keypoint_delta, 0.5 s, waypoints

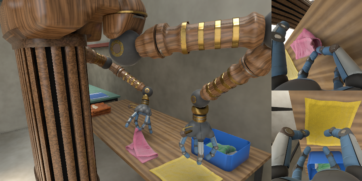R 278 500 773, 0 100 0, 18 0 98, 70, tips 0 -45 179, 45 0 179, 0 45 179, -45 0 179. L 5 554 1209, -26 86 -44, -64 19 74, 0, tips 0 11 175, 116 0 177, 0 -8 173, -124 0 174. Base. Camera 649, -1 22 98, 100 4 0

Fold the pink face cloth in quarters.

R497500502500500496501499505t500500500i500500500m500500500r500500500 L503499500499497496494499502t500488492i500500500m500515489r494500496 B500500500
